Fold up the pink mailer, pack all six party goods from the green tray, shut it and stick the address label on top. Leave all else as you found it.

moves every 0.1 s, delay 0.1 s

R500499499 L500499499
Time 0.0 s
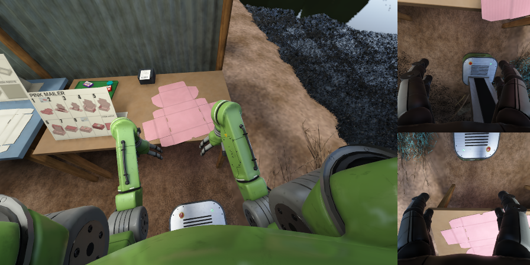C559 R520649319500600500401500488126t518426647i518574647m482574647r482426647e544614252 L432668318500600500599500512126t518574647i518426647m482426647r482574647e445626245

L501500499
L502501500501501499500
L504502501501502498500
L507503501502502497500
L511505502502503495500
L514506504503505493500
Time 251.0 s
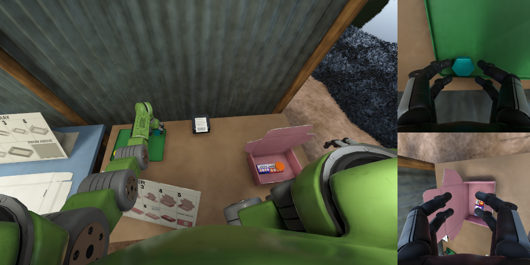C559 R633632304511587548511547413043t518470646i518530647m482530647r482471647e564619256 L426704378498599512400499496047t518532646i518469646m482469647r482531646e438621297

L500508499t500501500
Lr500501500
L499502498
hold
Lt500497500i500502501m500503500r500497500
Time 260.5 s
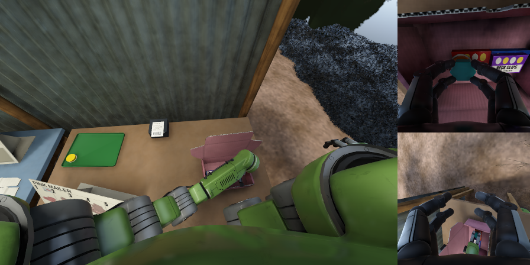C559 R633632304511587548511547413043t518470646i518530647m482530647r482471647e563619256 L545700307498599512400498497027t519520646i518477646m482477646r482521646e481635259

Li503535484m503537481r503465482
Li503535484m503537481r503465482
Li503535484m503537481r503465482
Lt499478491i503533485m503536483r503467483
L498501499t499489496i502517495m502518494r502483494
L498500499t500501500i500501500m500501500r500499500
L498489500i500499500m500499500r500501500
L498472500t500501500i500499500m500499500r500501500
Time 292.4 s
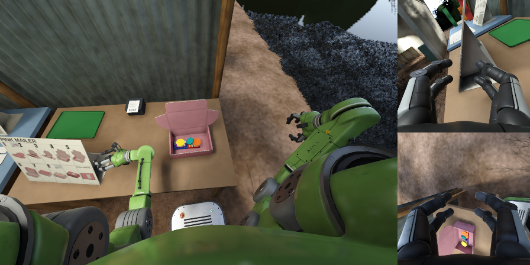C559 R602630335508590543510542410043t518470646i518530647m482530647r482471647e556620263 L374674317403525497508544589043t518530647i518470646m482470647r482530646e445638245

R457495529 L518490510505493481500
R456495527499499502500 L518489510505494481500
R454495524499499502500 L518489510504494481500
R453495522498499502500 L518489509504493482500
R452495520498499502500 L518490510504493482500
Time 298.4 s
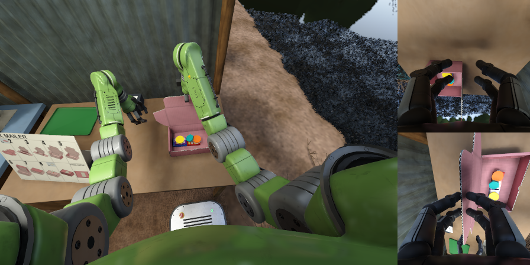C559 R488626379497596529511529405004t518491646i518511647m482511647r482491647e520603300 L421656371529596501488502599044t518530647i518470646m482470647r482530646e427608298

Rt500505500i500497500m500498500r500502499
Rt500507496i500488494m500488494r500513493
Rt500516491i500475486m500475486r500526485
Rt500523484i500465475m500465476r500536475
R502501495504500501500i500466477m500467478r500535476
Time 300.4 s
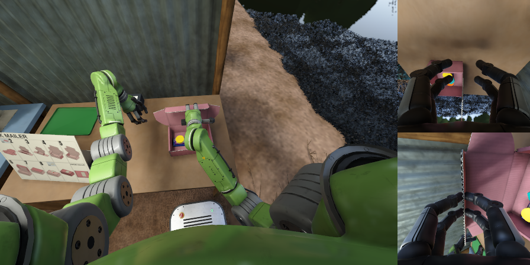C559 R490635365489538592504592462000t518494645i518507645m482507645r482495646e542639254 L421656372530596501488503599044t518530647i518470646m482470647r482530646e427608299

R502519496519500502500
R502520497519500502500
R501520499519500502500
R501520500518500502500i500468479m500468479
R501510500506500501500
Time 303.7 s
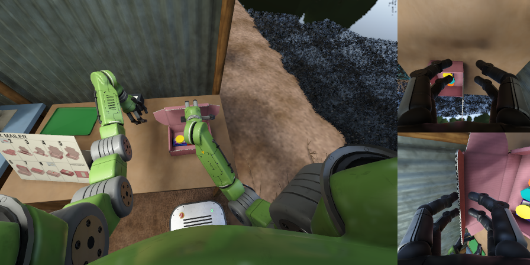C559 R490634366490550586506587451022t518480646i518519646m482519646r482480646e539638258 L421656371529596501488502599044t518530647i518470646m482470647r482530646e427608298

Rt500493500m500508500r500493500
Rt500497500i500504500m500504500
R501496493r500501500
R504488480499500500500
R512483474496500501500
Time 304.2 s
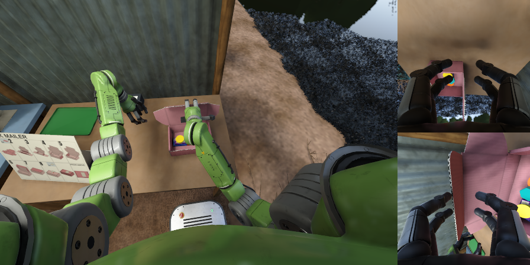C559 R490633364490550586506587451044t518470647i518530646m482530646r482469646e539637257 L421656371529596501488503599044t518530647i518470646m482470647r482530646e427608298

R526488483490499502500
R539494497485498502500
R544498506482497502500
R545499510481497502500
R544500511480498502500
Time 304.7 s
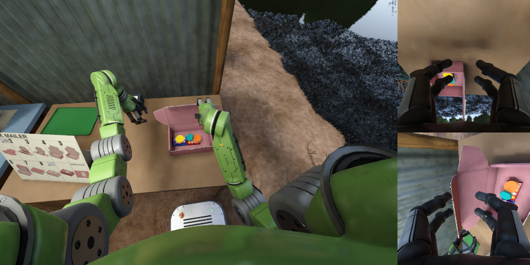C559 R506629360485567573505574433044t518470647i518530646m482530646r482470646e541634257 L421656372529596501488502599044t518530647i518470646m482470647r482530646e426608299

R544500510480498502500
R544501509481497501500
R543502511481497501500
R540506514481498502500
R536512518481498502500
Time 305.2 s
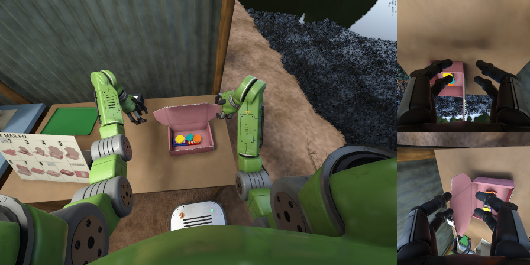C559 R528631365478587545507547412044t518470647i518530646m482530646r482470646e543625273 L421656371529596501488502599044t518530647i518470646m482470647r482530646e427608298

R531522524481498502500
R527529529481497502500
R524534531481497502500
R518536531482498501500
R507540529483498501500
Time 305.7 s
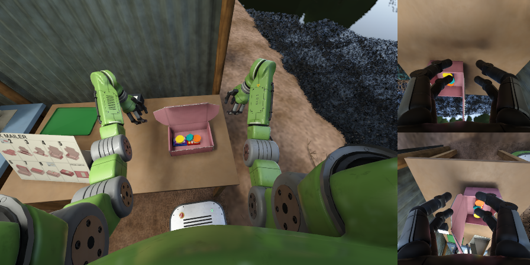C559 R543644378472595511510514402044t518470647i518530646m482530646r482470646e550612296 L421656371529596501488502599044t518530647i518470646m482470647r482530646e427608298

R499536523486498501500
R496521511493499500500
hold
hold
hold
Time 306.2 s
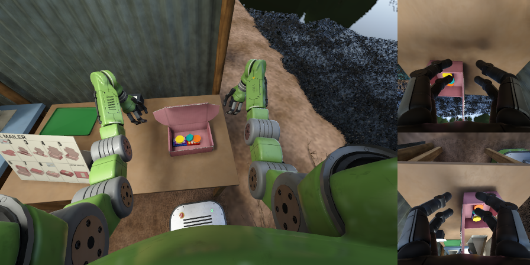C559 R543656385471595494512498401044t518470647i518530646m482530646r482470646e552605311 L421656371529596501488503599044t518530647i518470646m482470647r482530646e427608297

hold
R500501500
R499501500
R499501500
R499500499500500500500
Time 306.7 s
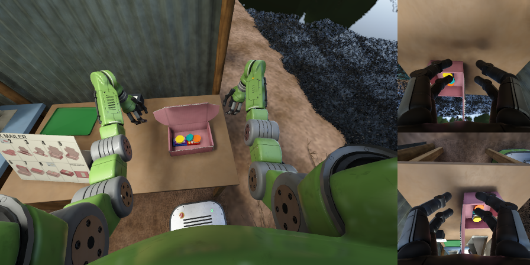C559 R542657385471596495512498401044t518470647i518530646m482530646r482470646e552605311 L421656371529596501488503599044t518530647i518470646m482470647r482530646e426608298

hold
hold
R493498499 L512500502501500500500
R485498500 L523501506
R481498500 L526502506
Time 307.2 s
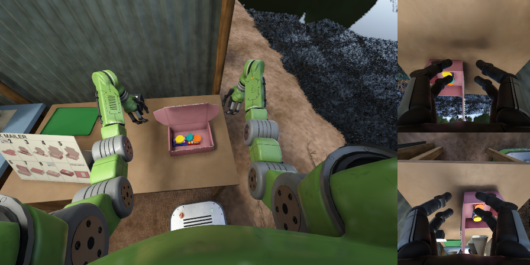C559 R541656385471596495512498401044t518470647i518530646m482530646r482470646e552605312 L424656372529596502488502599044t518530647i518470646m482470647r482530646e427609298

R481499500 L524500504
R482499498 L522499502
R483498497 L520499501
R490499496 L512499500
R496499498
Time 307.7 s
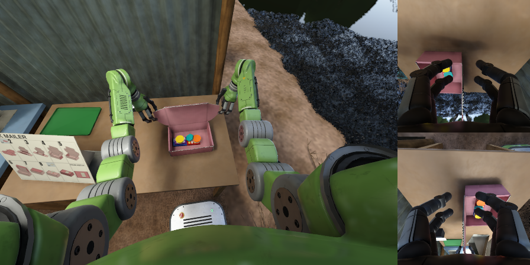C559 R531656385471596495512498401044t518470647i518530646m482530646r482470646e547606312 L435656374529596502488502599043t518530647i518470646m482470647r482530646e433610298

hold
L500499498
hold
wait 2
R500498497 L499499498
L499498498
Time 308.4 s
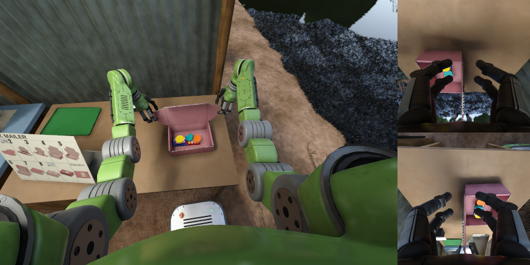C559 R531656385471596495512498401044t518470647i518530646m482530646r482470646e547606312 L436656374529596502488502599044t518530647i518470646m482470647r482530646e433611298

R501498498
hold
hold
hold
Rt500505500i500495500m500495500r500504500 Lt500495500i500505500m500505500r500496500
hold
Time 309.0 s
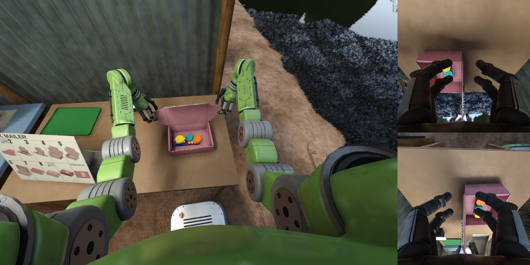C559 R531656385471596495512498401044t518470647i518530646m482530646r482470646e547606311 L436656374529596502488502599043t518530647i518470646m482470647r482530646e433611298

Rt500505500i500495500r500504500 Lt500495500i500505500m500505500r500496500
Rt500505500i500495500m500495500r500504500 Lt500495500i500505500m500505500r500496500
Rt500505500i500495500r500504500 Lt500495500i500505500m500505500r500496500
Rt500505500i500495500m500495500r500504500 Lt500495500i500505500m500505500r500496500
Rt500505500i500495500m500495500r500504500 Lt500495500i500505500m500505500r500496500
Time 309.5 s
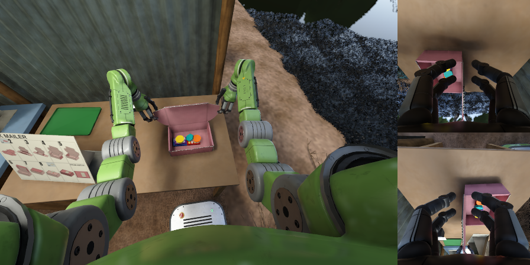C559 R531656385471596495512498401027t518479647i518522646m482522646r482476646e547606311 L436656374529596502488502599026t518521647i518478646m482478647r482524646e433611298

Rt500505500i500495500m500495500r500504500 Lt500495500i500505500m500505500r500496500
Rt500505500i500495500m500495500r500504500 Lt500495500i500505500m500505500r500496500
Rt500505500i500495500m500495500r500504500 Lt500495500i500505500m500505500r500496500
Rt500505500i500495500m500495500r500504500 Lt500495500i500505500m500505500r500496500
Rt500505500i500495500m500495500r500504501 Lt500495500i500505500m500505500r500496500
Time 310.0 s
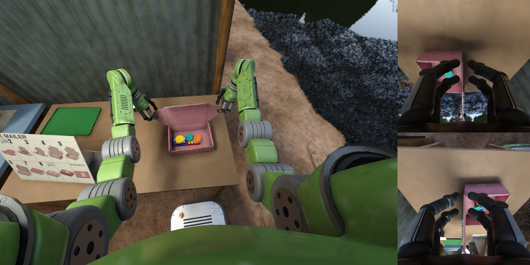C559 R531656385471596495512498401012t518487647i518515647m482515646r482482646e547606311 L436656374529596502488502599011t518513647i518486647m482485647r482518646e433611298

Rt500505500i500495500m500495500r500504501 Lt500495500i500505500m500505500r500496500
Rt500505500i500495500m500495500r500504500 Lt500495500i500505500m500505500r500496500
Rt500505500i500495500m500495500r500506500 Lt500495500i500505500m500505500r500496500
Ri500495500m500495500r500506500 Li500505500m500505500r500496500
R500499497500502500500i500495500m500495500r500505500 L501499497501498501500m500504500r500496501
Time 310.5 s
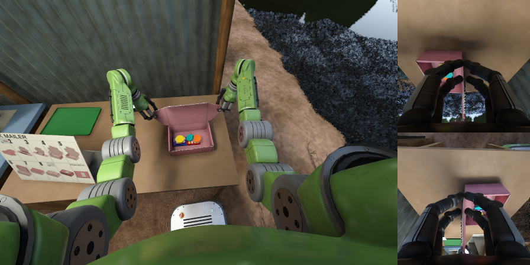C559 R531656385471596495512498401000t518494647i518508647m482508647r482488647e547606311 L436656374529596502488502599000t518506647i518492647m482492647r482512646e433611298

R499499493500505500500i500498499m500499499r500502499 L502499494500494501500m500500499r500496500
R499499488500510500500t500508496i500489494m500491495r500510495 L503499489500490500500m500502499r500499500
R499499484500514500500t500517491i500477487m500479488r500522488 L504499485500486500500t500492496i500512494m500511495r500491495
R499499484500515500500t500524485i500467478m500469479r500533479 L505499485500485500500t500483491i500524487m500523488r500479489
R498498487500513500500t500525484i500466476m500468478r500534478 L505499487500487500500t500476485i500534477m500533479r500468480
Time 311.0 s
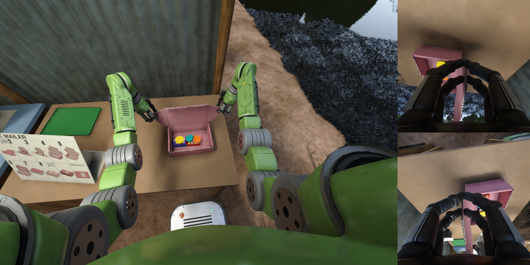C559 R531656381471596500496499400000t518496646i518506646m482505645r482491646e547611306 L437656370528596507472501596000t518505647i518494647m482495646r482510646e435615293

R497499489500511500500i500466476 L505499490500489500500t500475484i500536475m500533477r500466478
R496499491499510500500 L506500491500490500500
R495500490499510500500i500466477 L507500492499490499500
R494499490500510500500 L508499492499490499500
R493499490500510500500 L510499492500490499500
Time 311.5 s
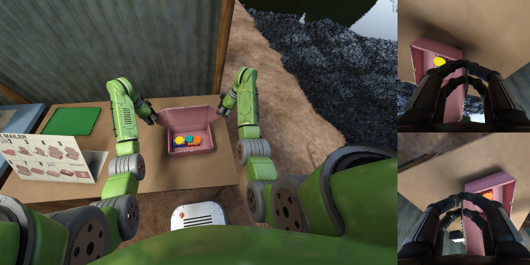C559 R530656376472596506476499403000t518497646i518506646m482504645r482491646e546616299 L438656366525596512453501588000t518504646i518494646m482498645r482510646e437621286

R493499490500510500500 L510499491500490500500
R493499490499510501500 L511499492500491500500
R492499491499510501500 L511499493500491499500
R491499492500509500500 L510500494500491499500
R492500492500509500500 L510500494500491500500
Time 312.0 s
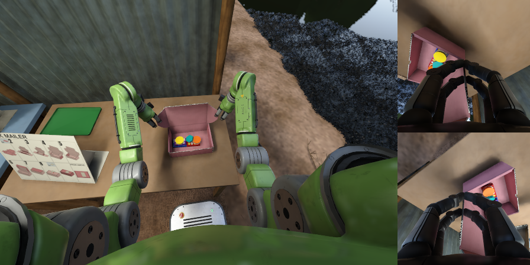C559 R528655372474596511457498410000t518497646i518506646m482504645r482491646e545621293 L442656362522596518437501578000t518504646i518494646m482498645r482510646e439625281

R492500492500509500500 L511500494500491500500
R491500492500510500500 L511500495500490500500
R491500493500510500500 L511500496499490499500
R491500493499509500500 L511500496499491499500
R490501494499509500500 L511501496500491500500
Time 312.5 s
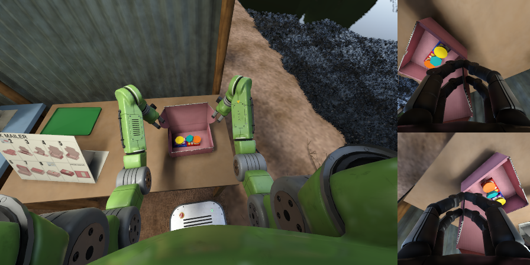C559 R524655369477596516441499419000t518497646i518506646m482504645r482491646e543624288 L446656360519596521423501564000t518504646i518494646m482497645r482510646e442628278

R490501494500509500500 L511501497500491500500
R490501495500510501500 L512501497500491500500
R490501495500510501500 L512501498500491500500
R489501496500509500500 L512501499500491500500
R490501496499509500500 L512501499499491500500
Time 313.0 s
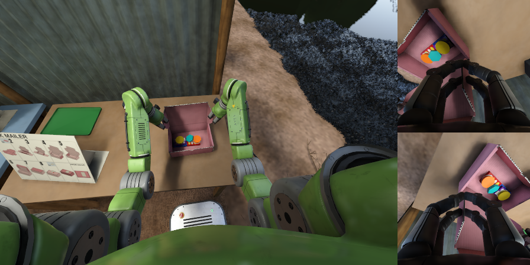C559 R520655367480596520427499432000t518497646i518506646m482504645r482491646e541626285 L450655359514596525413500549000t518504646i518494646m482497645r482510646e445630275

R490501497499509500500 L512501500499491500500
R489501497500509500500 L512501500500491499500
L508501500500496499500
R500501500500497500500 L502501499500504500500
R506501502499491500500 L496501500499510500500
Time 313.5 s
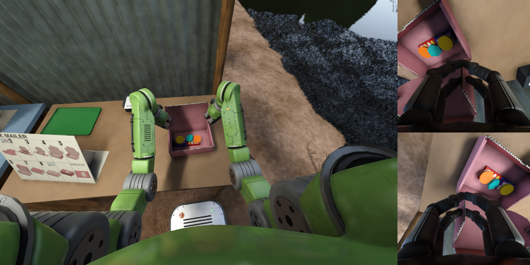C559 R517655366483596523418499443000t518497646i518506646m482504645r482491646e539628283 L454655359510596526407500536000t518504646i518494646m482497645r482511646e447631274

R508501503499488500500 L494501500499512499500
R508501503500488500500 L493501501500513499500
R508501504500488501500 L492501501500512500500
R507501504500488500500 L492501502500512500500
R507501504500489500500 L493501502500512500500
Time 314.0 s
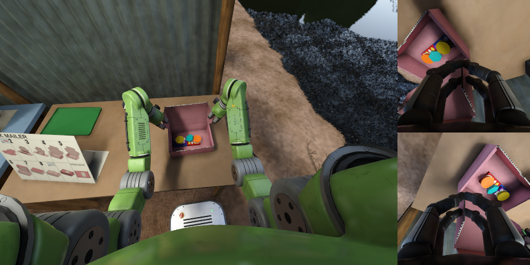C559 R521655368479596519430499429000t518497646i518506646m482504645r482491646e541626285 L450656359515596524415500552000t518504646i518494646m482497645r482510646e445630275

R507501504500489500500 L493500502500512500500
R507500505500488500500 L492500503500512500500
R507500506500488500500 L492500504500512500500
R507501506500489500500 L493500504500512500500
R505500504500491500500 L495500503500509500500
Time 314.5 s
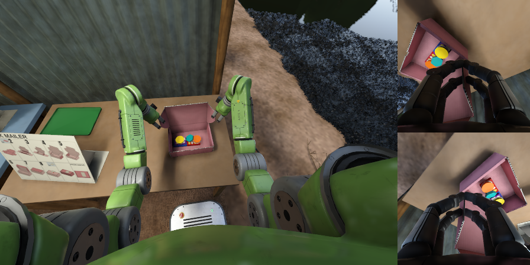C559 R525655370476596515445499416000t518497646i518506646m482504645r482491646e543624289 L445656361520596521426501568000t518504646i518494646m482497645r482510646e442628278

R503500501 L497500501
hold
L501500499500501500500
hold
Rt500519488i500470481m500473482r500529482 Lt501480487i500531479m500527481r500470482
Rt500502496i500490493m500493494r500511493 Lt501497496i500510492m500507494r500488493
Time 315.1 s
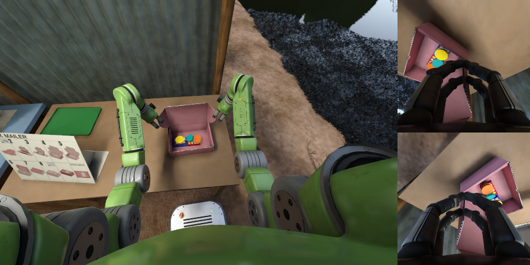C559 R526655371475596513450499413000t518497646i518506646m482504645r482491646e544623290 L444656361521596519430501572000t518504646i518494646m482497645r482510646e441627279

Rt500481500i500515500m500517501r500488500 Lt500518500i500485499m500482500r500511500
Rt500476501i500524501m500525502r500479501 Lt500525501i500475501m500474502r500520501
Rt500479502m500527502r500476502 Lm500472502r500523502
Ri500514501m500515501r500486501 Lm500484501r500514501
Rt500496500m500505500r500495500 Lm500495500r500505500
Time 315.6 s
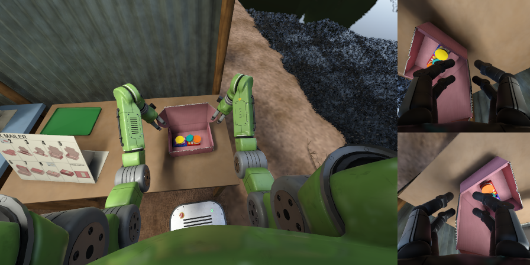C559 R526655371475596513450499413038t518472647i518526647m482529647r482471646e543623290 L444656361521596519431501572039t518528647i518473647m482472647r482529647e441627279

Lr500499500
R505500496500496500500m500499500r500501500 L495499495500504500500r500499500
R514499492500489500500 L488499488500511500500
R520499490500484500500 L483499485500516499500
R519499493500483501500 L484499488500518499500
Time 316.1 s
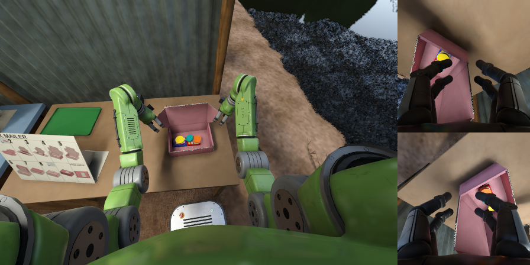C559 R529655369474596510459499409044t518470647i518530647m482530647r482470646e545622289 L441656358523596517438501579044t518530647i518470647m482470646r482530647e440626278

R514499499500482501500 L487499496500518500500
R508499507500482500500 L490500504500518500500
R504500512500482500500 L493500510500518500500
R502500513500482500500 L494500512500518500500
R502500512500483500500 L494499512500517500500
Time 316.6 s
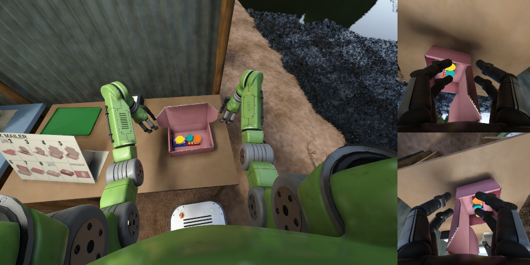C559 R534655371470596501490498400044t518470647i518530647m482530647r482470646e548617295 L436656359528596508467501594044t518530647i518470647m482470646r482530647e436622282

R502499511500483500500 L494498511500517500500
R503498511501482500500 L495498510501518500500
R502499512501482500500 L495499510501518500500
R502499512501482500500 L495499511501517500500
R500499513500483500500 L496499512500517500500
